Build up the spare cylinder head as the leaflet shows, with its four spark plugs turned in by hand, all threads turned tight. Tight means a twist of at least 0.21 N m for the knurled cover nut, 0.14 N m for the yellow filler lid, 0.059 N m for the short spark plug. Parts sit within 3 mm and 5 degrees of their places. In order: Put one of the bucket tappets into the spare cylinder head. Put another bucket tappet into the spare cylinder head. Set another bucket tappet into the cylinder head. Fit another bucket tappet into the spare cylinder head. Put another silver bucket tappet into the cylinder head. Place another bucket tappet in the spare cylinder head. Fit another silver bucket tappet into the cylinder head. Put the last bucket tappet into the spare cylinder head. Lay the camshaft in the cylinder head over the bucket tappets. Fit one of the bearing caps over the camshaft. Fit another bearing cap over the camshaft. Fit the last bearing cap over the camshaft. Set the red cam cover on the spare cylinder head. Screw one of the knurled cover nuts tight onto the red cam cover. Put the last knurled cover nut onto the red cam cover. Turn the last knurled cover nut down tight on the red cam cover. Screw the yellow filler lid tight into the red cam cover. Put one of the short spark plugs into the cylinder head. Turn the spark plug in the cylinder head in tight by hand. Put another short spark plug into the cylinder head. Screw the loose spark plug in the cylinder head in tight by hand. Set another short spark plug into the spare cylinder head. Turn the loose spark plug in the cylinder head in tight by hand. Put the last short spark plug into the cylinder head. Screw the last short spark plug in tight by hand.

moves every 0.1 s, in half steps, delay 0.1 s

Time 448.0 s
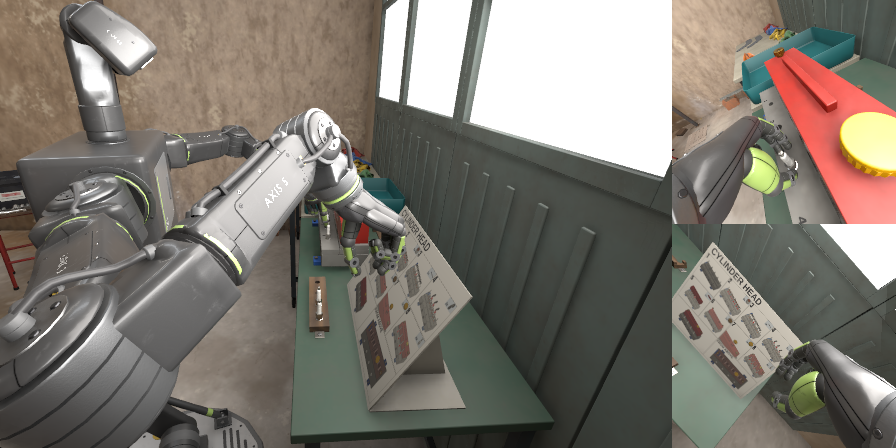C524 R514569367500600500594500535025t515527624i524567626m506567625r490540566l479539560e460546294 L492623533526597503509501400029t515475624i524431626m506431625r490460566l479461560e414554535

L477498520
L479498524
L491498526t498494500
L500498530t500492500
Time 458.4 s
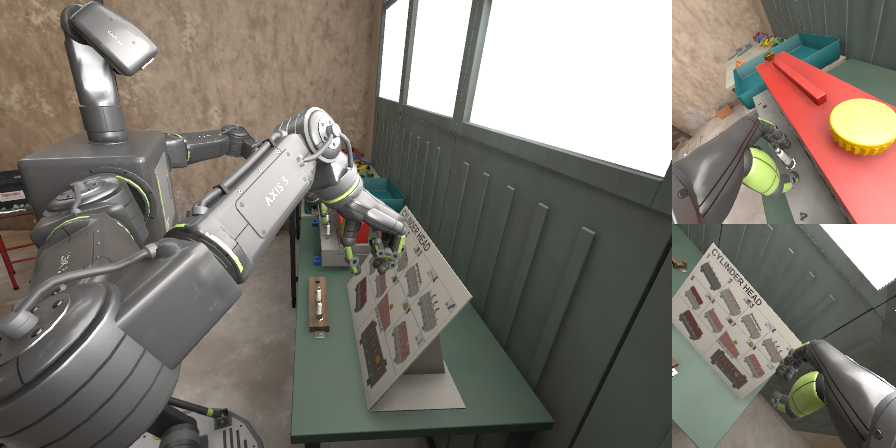C524 R514568367500600500594500535025t515527624i524567626m506567625r490540566l479539560e460546294 L492623532525597502499503400035t516479624i524429625m506428626r490460563l478461557e413553535

L498490499r500500502
L497460500r500500502l500500501
L497428500498504499500l501500501
L496406499500508500500e478460509
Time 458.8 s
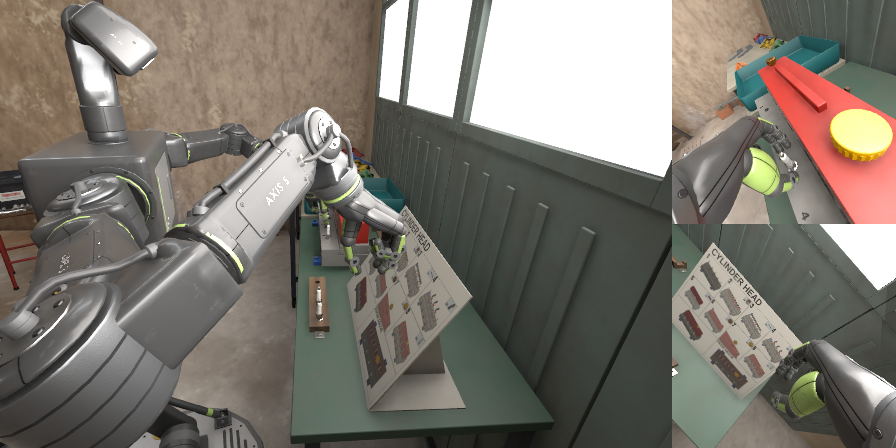C524 R514568367500600500594500535025t515527624i524567626m506567625r490540566l479539560e460546294 L492618532525597502499502400035t516478624i524429625m506429625r490460566l478461559e413552535

L496398489500512500500e481454506
L497412460501514498500e493460500
L497438428500516500500e510476493
L498466403500516500500e529482484
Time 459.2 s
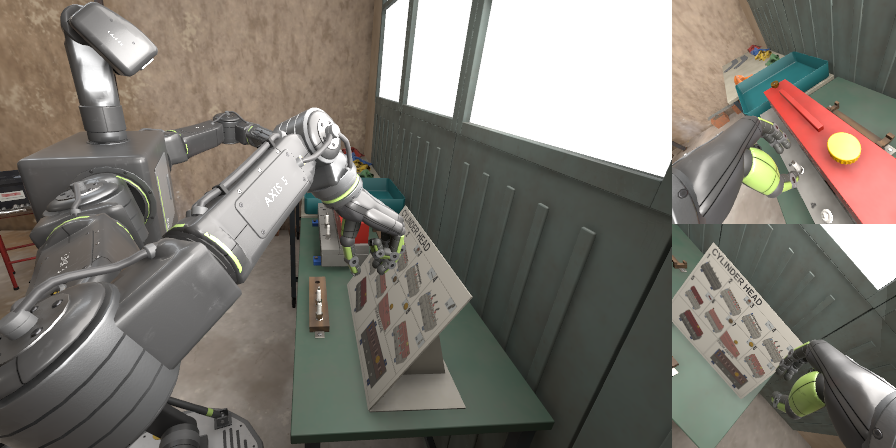C524 R514568368500600500594500535025t515527624i524567626m506567625r490540566l479539560e460547294 L492599526526597500490503401035t516478624i524428625m506429625r490460566l479461560e409543536

L497490395500514500500e545492477
L496498389500514500500e550494473
L496498389500512500500e558492466
L495500391500512500500e558492463
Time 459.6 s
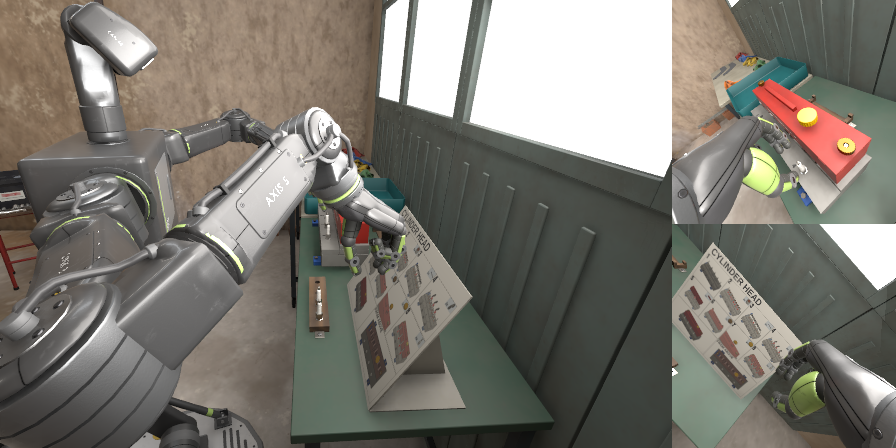C524 R514568367500600500594500535025t515527624i524567626m506567625r490540566l479539560e460546294 L491596505526597498480503402035t516478624i524428625m506429625r490460566l479461560e417541532

L495500391498514499500
L495500391498514499500
L496496392500514500500
L496498392499514502500e561494439
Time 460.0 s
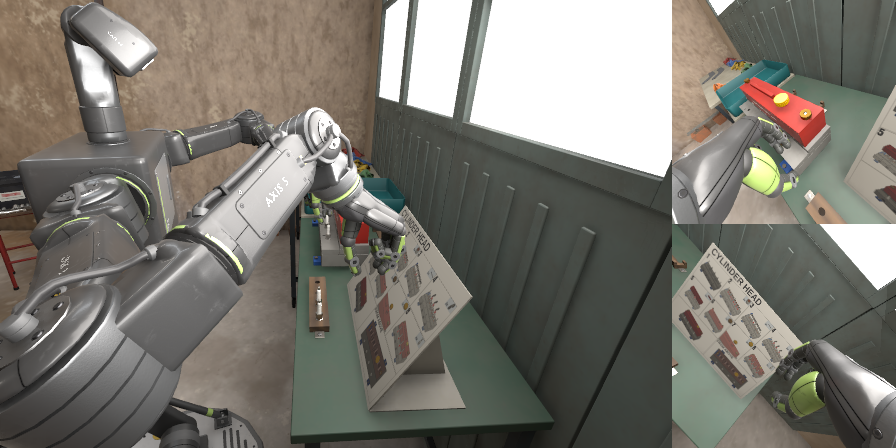C524 R514568367500600500594500535025t515527624i524567626m506567625r490540566l479539560e460547294 L491596478526596495469503405035t516478624i524428625m506429625r490460566l479461560e430540523

L496498392498514499500e559494432
L495500394498514499500e555494427
L492510394500514500500e551482419
L494530405500516500500e545496421
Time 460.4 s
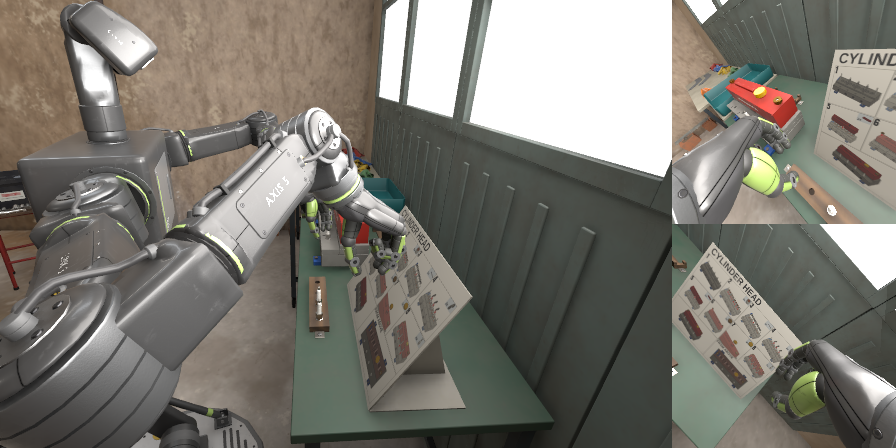C524 R514568367500600500594500535025t515527624i524567626m506567625r490540566l479539560e460546294 L490597454525596492459503409035t516478624i524428625m506429625r490460566l479461560e444539508

L496556422500516500500e536524439
L498584453498516499500e525558464
L499600482498516499500
L500606497498514499500
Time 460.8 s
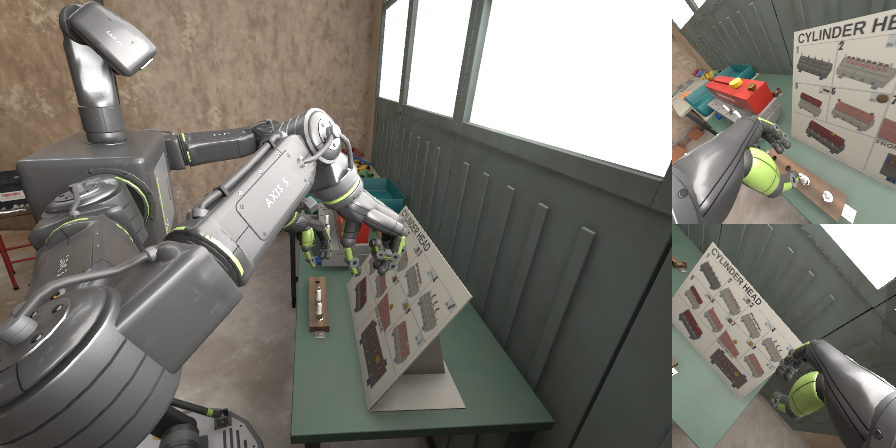C524 R514568367500600500594500535025t515527624i524567626m506567625r490540566l479539560e460546294 L490611439524596490449504414035t516478624i524428625m506429625r490460566l479461560e452543494

L499602502498510499500
L497580500500506500500e498562499
L497556500e496556499
L497528500e496532502
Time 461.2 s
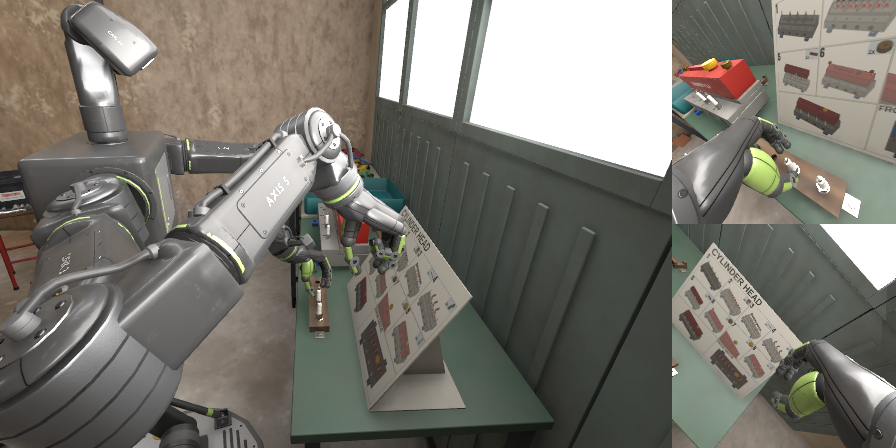C524 R514569367500600500594500535025t515527624i524567626m506567625r490540566l479539560e460546294 L490631439523597488443503418035t516478624i524428625m506429625r490460566l479461560e452558494

Le498512503
hold
hold
hold
Lt499499500m500501500
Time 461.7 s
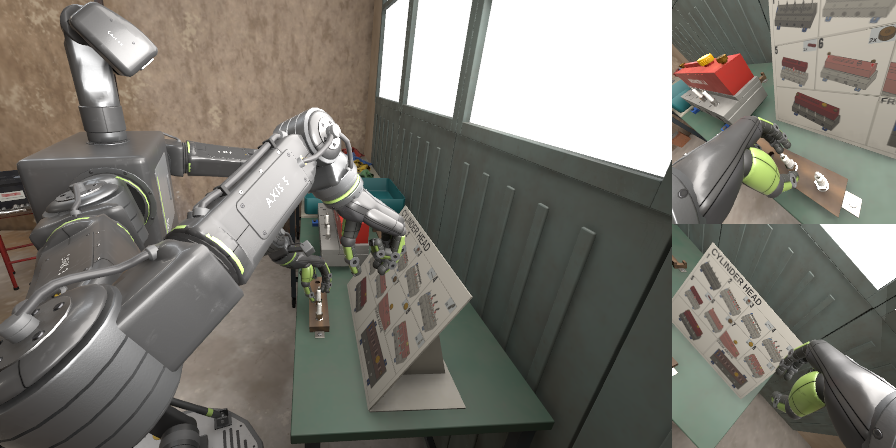C524 R514568367500600500594500535025t515527624i524567626m506567625r490540566l479539560e460546294 L490634439523596488443503418035t516478624i524428625m506429625r490460566l479461560e452562494

L496504502t499495500i500504500m500505500
L496510502e495522504
L499520502t500495500i500504500m500505500e491538506
L499524502t500495500i500504500m500505500
L496516502t500496500i500504500m500505500
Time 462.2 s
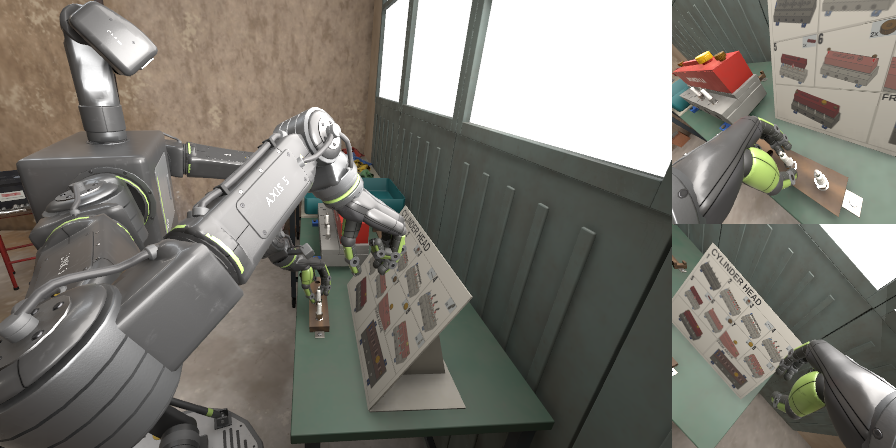C524 R514568367500600500594500535025t515527624i524567626m506567625r490540566l479539560e460546294 L490636439523597488443503418026t515474624i524432625m506433625r490460566l479461560e451567494

L497504500t500496500i500504500m500505500
Lt500496500i500504500m500505500
Lt500496500i500504500m500505500
Lt500495500i500505500m500506500
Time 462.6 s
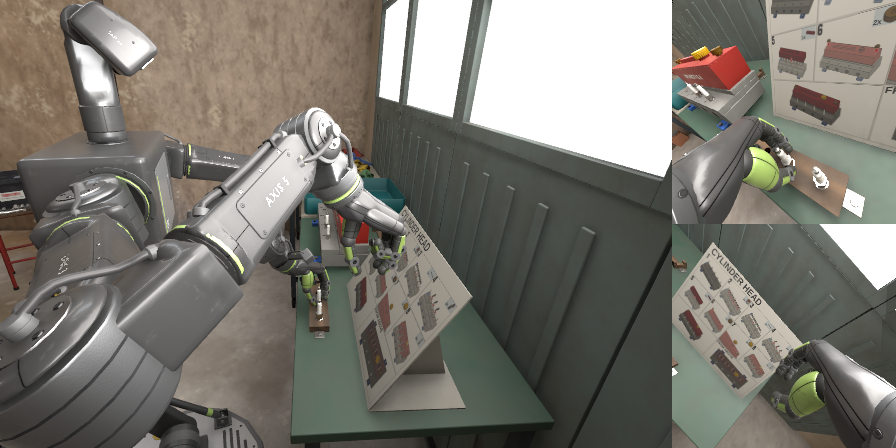C524 R514569367500600500594500535025t515527624i524567626m506567625r490540566l479539560e460546294 L490639439523596488443503418016t515469624i524437625m506439626r490460566l479461560e450569494

Lt500501500i500505500m500500499
Li500505500
Lt500496499i500501500m500503499
Lt501489498i499502499m500506499r500500499l500500499
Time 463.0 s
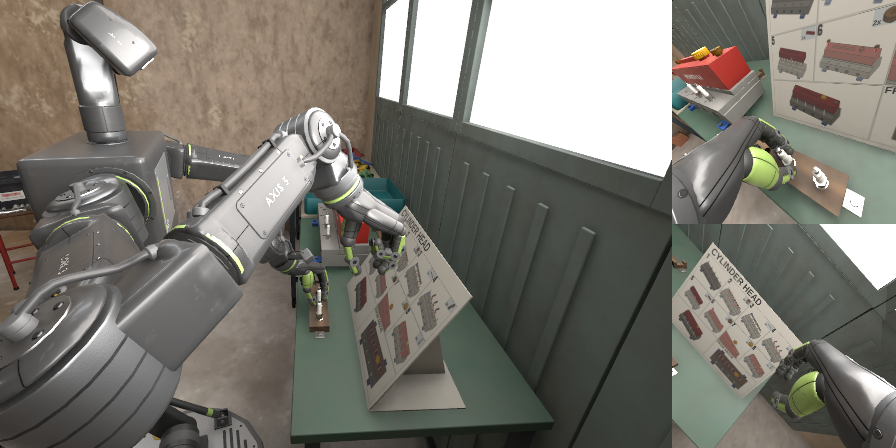C524 R514568367500600500594500535025t515527624i524567626m506567625r490540566l479539560e460546294 L490639439523596488443503418013t515469625i524442626m506441625r490460566l479461560e450569494

L497496500t501486496m500507498r500500497l500500497
L497492500t501487496i499504498m500506497l501500497
L499488502t501487496i499506498m499507497r500500497
L499482502r500500497l501499497
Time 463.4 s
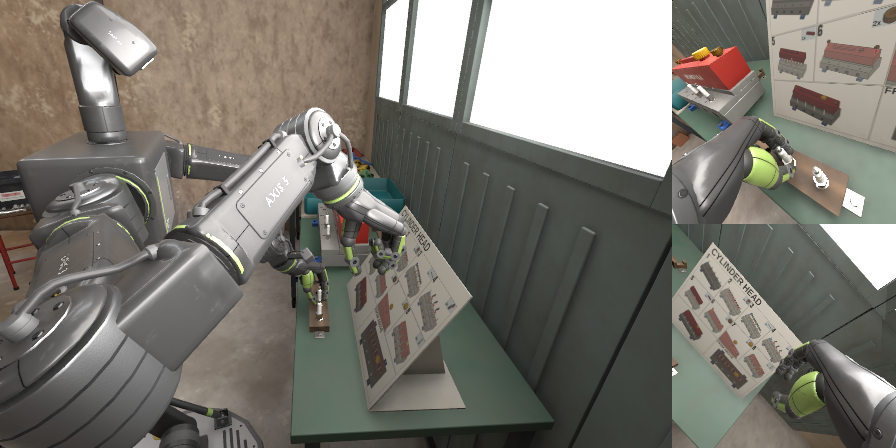C524 R514569367500600500594500535025t515527624i524567626m506567625r490540566l479539560e460546294 L490638439523597488443503418010t515466624i524440626m507442626r490460564l479461557e450568494

L496476505
L492464527m500507497r500500497
L486454552t501486496i499507498m500507497r500500497l500500498
L480454580498498499500t501484495i499508497m500508496l500500498e466458572
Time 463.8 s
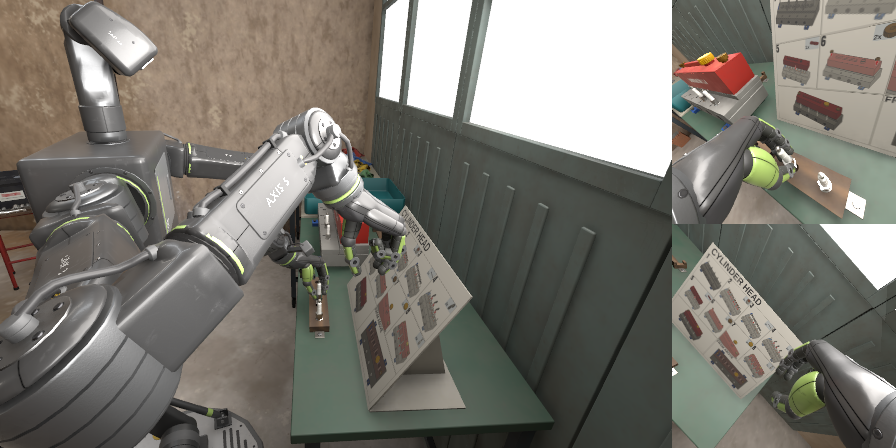C524 R514569367500600500594500535025t515527624i524567626m506567625r490540566l479539560e460546294 L490633441523597488443503418009t515466624i524441625m506443625r490460561l479460554e449566497

L477462598r500499497l500500498e451456585
L476466605500498500500l500499498e439466584
L476466605500496500500e430466583
L474468604500496500500e421468578
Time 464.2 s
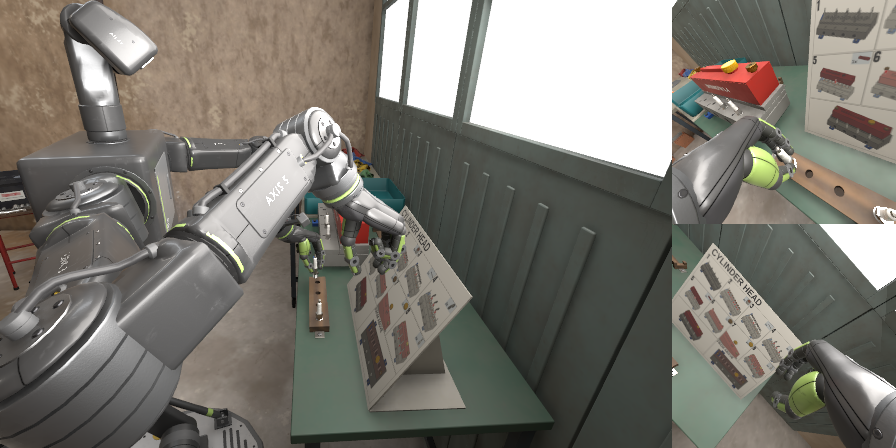C524 R514568368500600500594500535025t515527624i524567626m506567625r490540566l479539560e460546294 L486624461524596488444503417009t515466625i524442625m506443625r490459557l479460552e439557515

L476466605503496500500r499499499l500499499e416470572
L477468603503492500500e414474561
L479472604500488500500e413474552
L479476607500482500500r500498499
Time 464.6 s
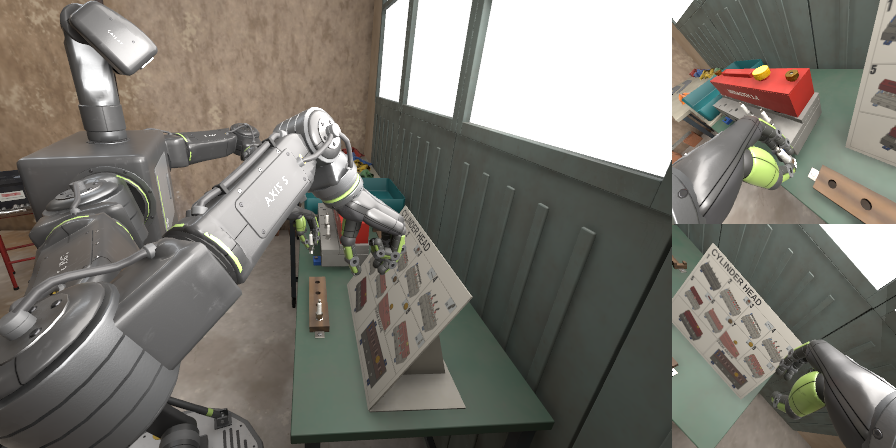C524 R514568367500600500594500535025t515527624i524567626m506567625r490540566l479539560e460546294 L481618484524596489448504415009t515466625i524442625m506443625r490458556l478458551e420550531

L481478608500478500500
L480484606500472500500
L483484605500468500500e441492518
L486488602500464500500e456494512
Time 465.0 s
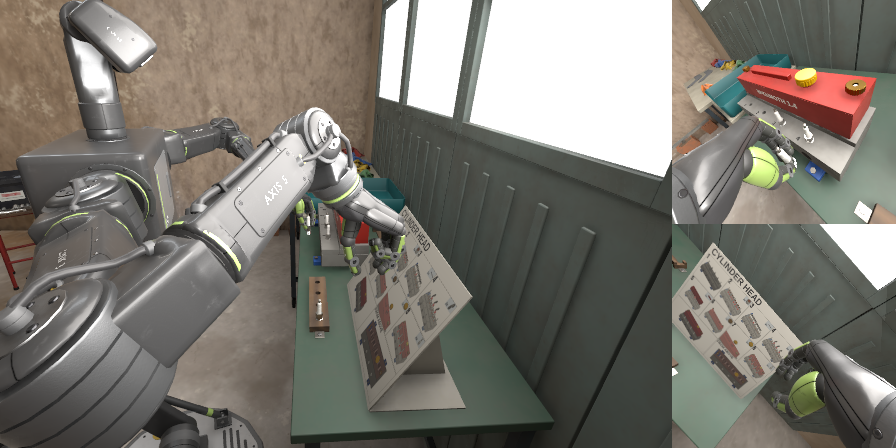C524 R514569367500600500594500535025t515527624i524567626m506567625r490540566l479539560e460546293 L477613507526596493463503407009t515466625i524442625m506443625r490457556l478458551e402548539

L487490600502462501500e470498507
L490490600502462501500e475498506
L497492598500464500500e489498502
L518494596500468500500e506498499
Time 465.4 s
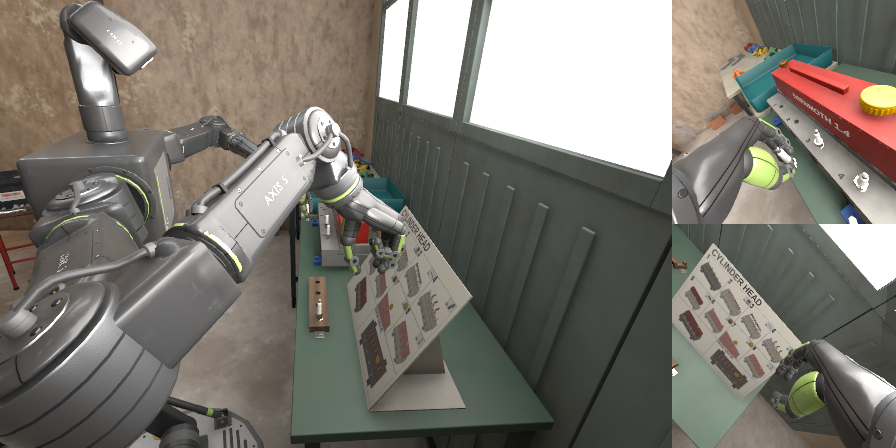C524 R514568367500600500594500535025t515527624i524567626m506567625r490540566l479539560e460546294 L474611529526597500489503401009t515466625i524442625m506443625r490457555l478458550e394547541

L541496589501476498500e533500492
L564502578501484498500e555500487
L573510563
L552526537
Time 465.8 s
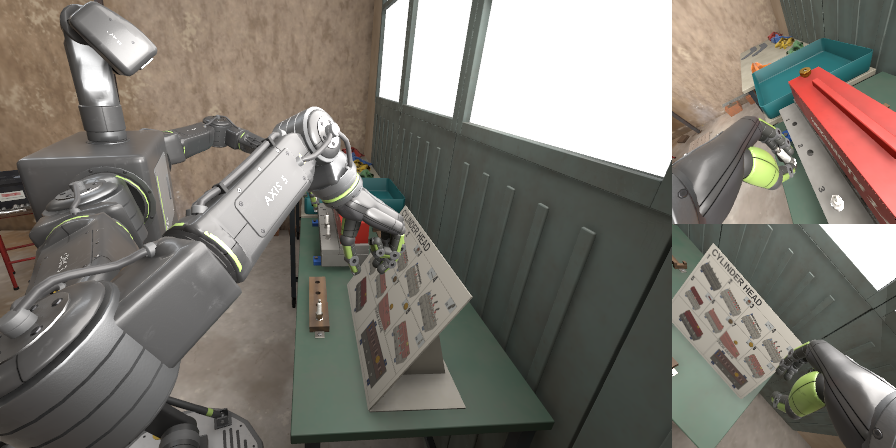C524 R514568368500600500594500535025t515527624i524567626m506567625r490540566l479539560e460546294 L482611549526596505508503400009t515466625i524442625m506443625r490457555l478458550e400547540

L525538514502500501500
L504526501
hold
hold
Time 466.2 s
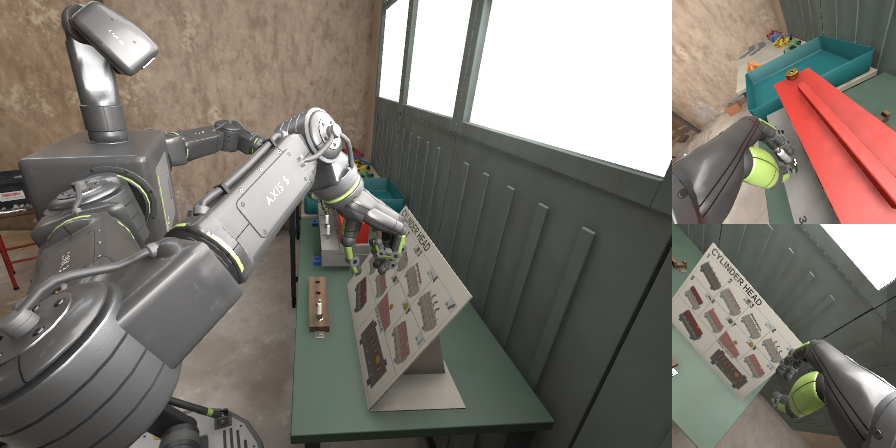C524 R514569368500600500594500535025t515527624i524567626m506567625r490540566l479539560e460546294 L490618555525597505509503400009t515466625i524442625m506443625r490457555l478458550e407550538

hold
L500498500
hold
L498500499m499509496
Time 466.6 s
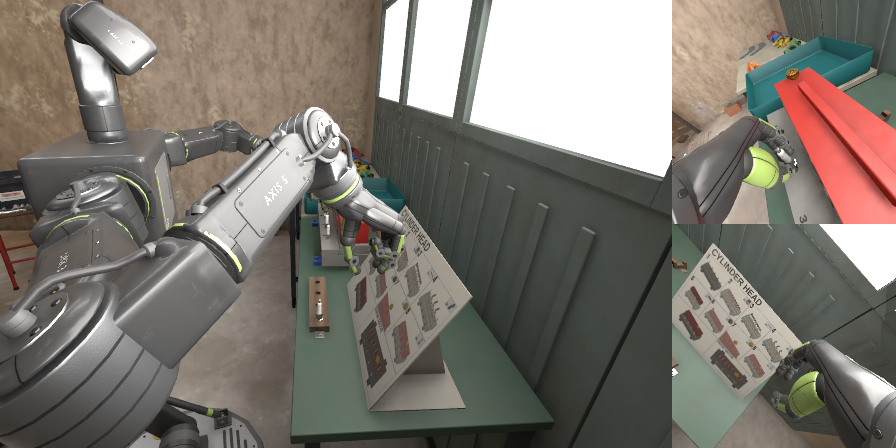C524 R514568367500600500594500535025t515527624i524567626m506567625r490540566l479539560e460546294 L490618555525597506509503400009t515466625i524442625m506443625r490457555l478458550e407550538

L498500496
L499502494
L501502496
L500502497499500502500
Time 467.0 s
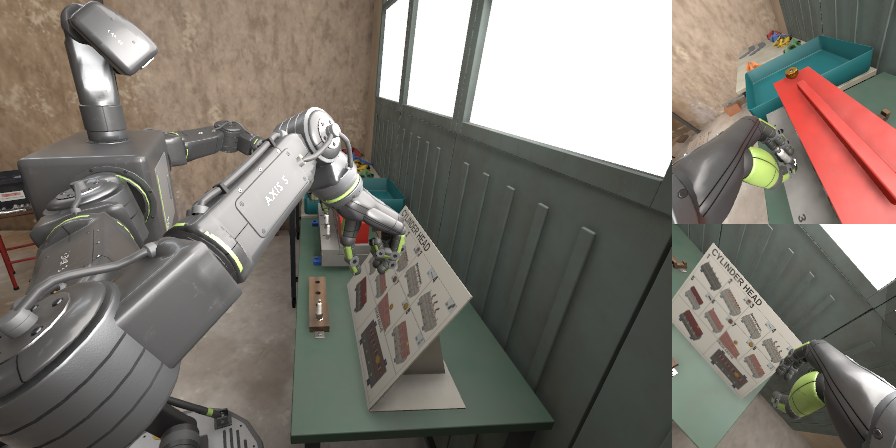C524 R514568368500600500594500535025t515527624i524567626m506567625r490540566l479539560e460546294 L490618554525597505509503400009t515466625i524442625m506444625r490457555l478458550e407550537

L498504499
L498506499
L498506499
L497506500
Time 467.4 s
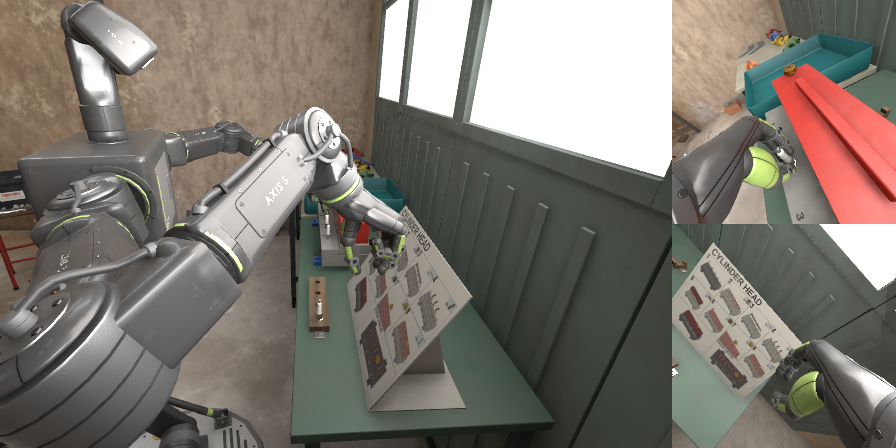C524 R514568367500600500594500535025t515527624i524567626m506567625r490540566l479539560e460546294 L490620554525597505509503400009t515466625i524442625m506444625r490457555l478458550e408551537

L496508499
L498498499
hold
L499498502
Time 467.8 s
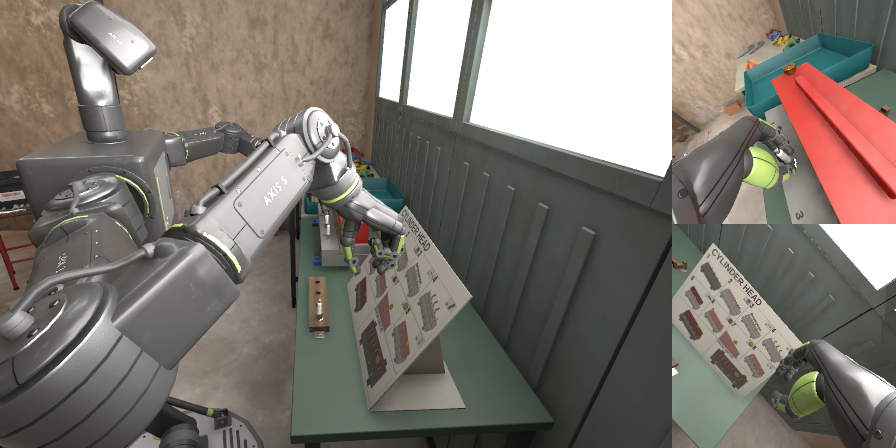C524 R514568367500600500594500535025t515527624i524567626m506567625r490540566l479539560e460546294 L490620554525597505509503400008t515466625i524442625m506444625r490457555l478458550e408551537

hold
hold
hold
L496492499502500504500
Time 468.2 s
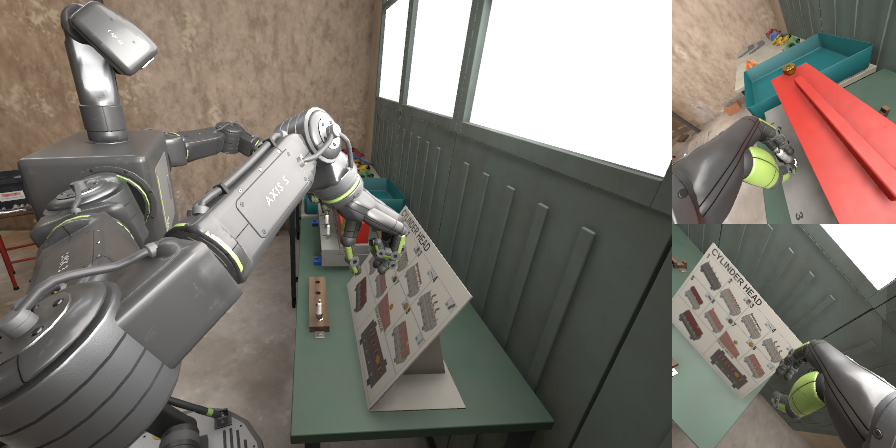C524 R514568367500600500594500535025t515527624i524567626m506567625r490540566l479539560e460546294 L490620554525597505509503400008t515466625i524442625m506444625r490457555l478458550e408551537

L496486499502500507500
L497488500501500508500
L497494500501500508500
hold
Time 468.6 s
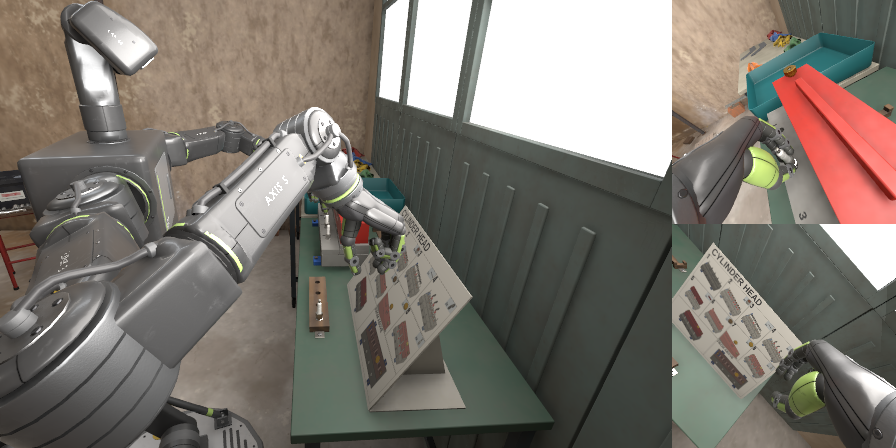C524 R514568368500600500594500535025t515527624i524567626m506567625r490540566l479539560e460546294 L490619554520598506509504400008t515466625i524442625m506444625r490457555l478458550e409550537

L498498499502500501500
hold
hold
hold
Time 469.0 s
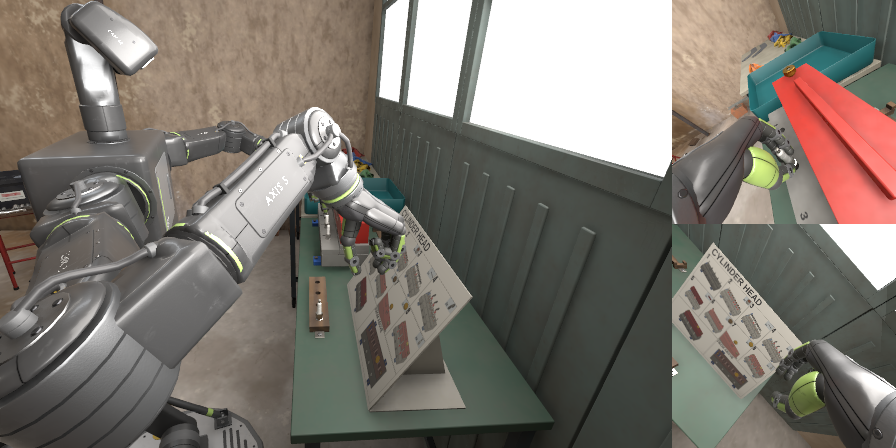C524 R514568368500600500594500535025t515527624i524567626m506567625r490540566l479539560e460546294 L490619554518598507509505401008t515466625i524442625m506444625r490457555l478458550e410550536

hold
L497500500
L497504500
L497506500
L500506500
L498506499
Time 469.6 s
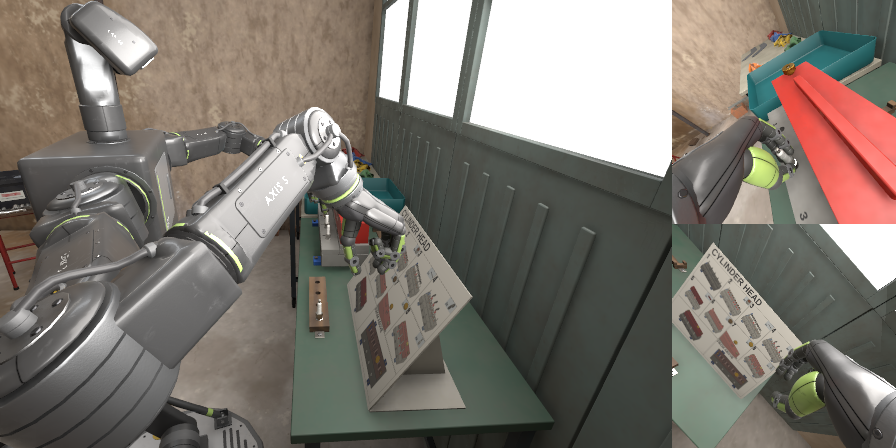C524 R514568367500600500594500535025t515527624i524567626m506567625r490540566l479539560e460546294 L490620554518598507509505401008t515466625i524442625m506444625r490457555l478458550e410551536

L498506499
L497508500t500484495i498508497m500509495
L497508500
L497498500
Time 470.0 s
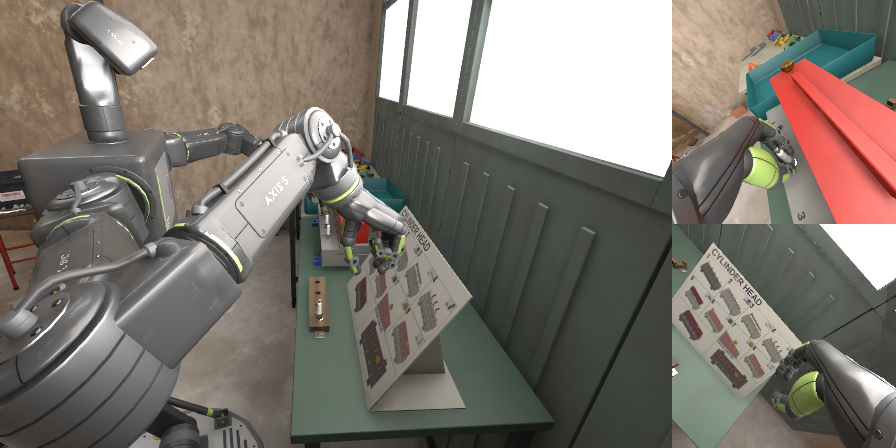C524 R514568367500600500594500535025t515527624i524567626m506567625r490540566l479539560e460546294 L490622554518598507509506401008t515466625i524442625m506444625r490457555l478458550e411552536

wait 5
Lt500486496i498507498m500508497
Lt500494498i499503499m500503498
Lt500501500i500499500m500499500
Lt500503500i500497500m500497500
L498498499t500504500i500495500m500495500
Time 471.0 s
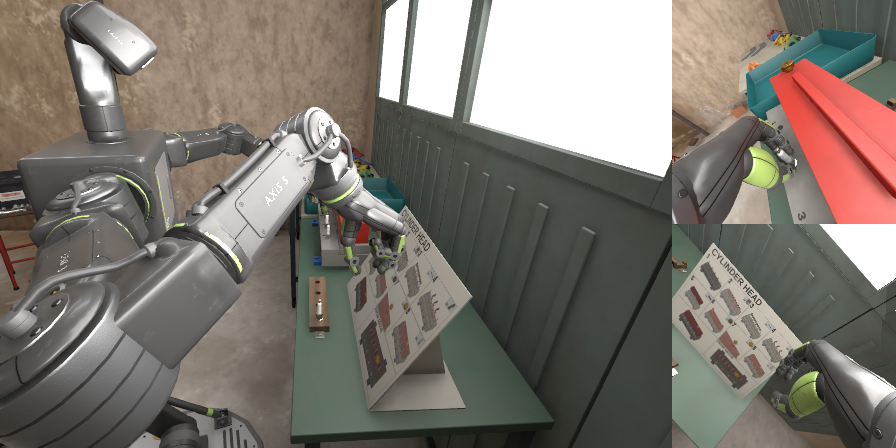C524 R514568367500600500594500535025t515527624i524567626m506567625r490540566l479539560e460546294 L490622554518598507509505401010t515467625i523441625m506444625r490457555l478458550e410552536

Lt500509500i500489500m500487500r500501502l500501501
Li500492500r500502506l500502505
Lt500505499m500492500r500502505l500502504
Lr500503504l501501506
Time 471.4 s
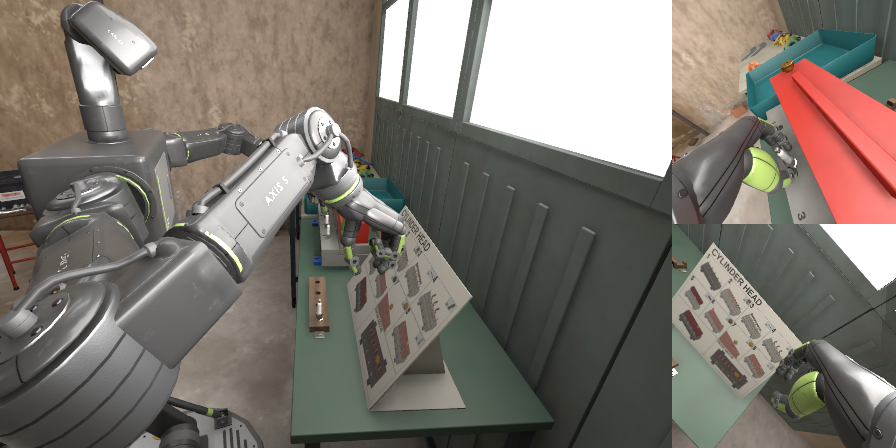C524 R514568368500600500594500535025t515527624i524567626m506567625r490540566l479539560e460546294 L490622554518598507509505401024t515473625i524433625m506435625r490457556l478459551e411552536

Lr500502504
Lt500499500l501500504
Ll500500502
Lr500500502
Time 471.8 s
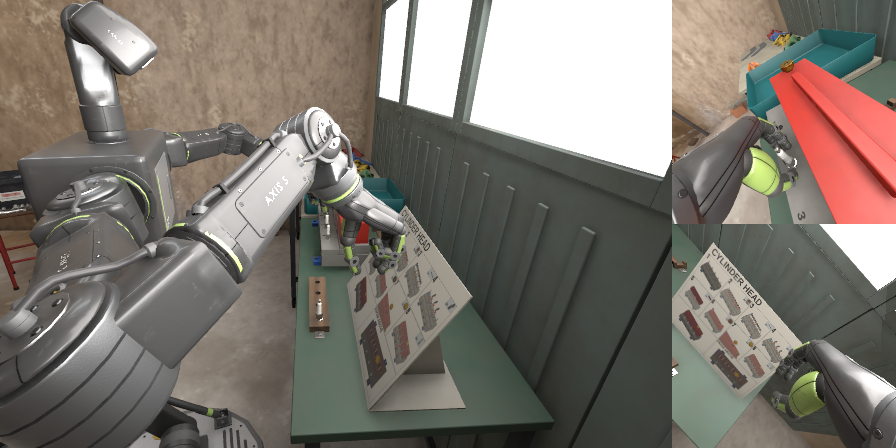C524 R514568367500600500594500535025t515527624i524567626m506567625r490540566l479539560e460546294 L490622554518598507509505401030t515476624i523431625m506431625r490461563l479460558e411552536

L502498507496500495500l500500501
L506498515491500486500r500499501
L496498519492500487500r500499501
L481498516
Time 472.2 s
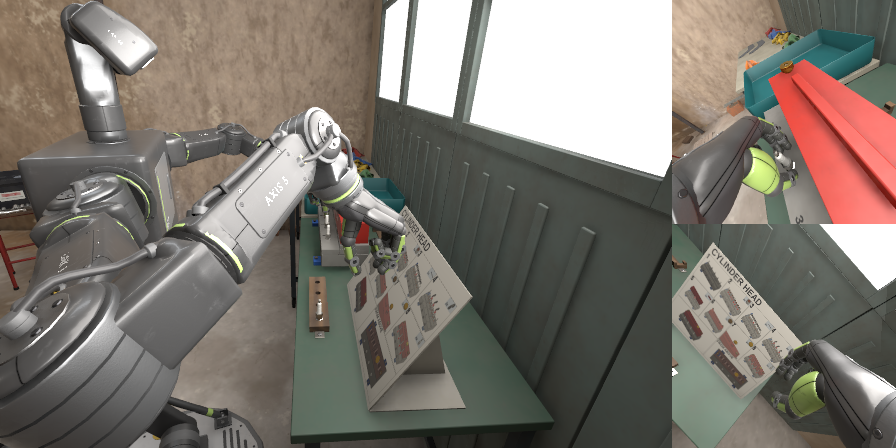C524 R514568367500600500594500535025t515527624i524567626m506567625r490540566l479539560e460546294 L491622555523597504509502400030t515475624i523431625m506431625r490461565l479461559e409552537

L475498516
L477498520t498497500
L489498524t499494499
L500500527t499492499
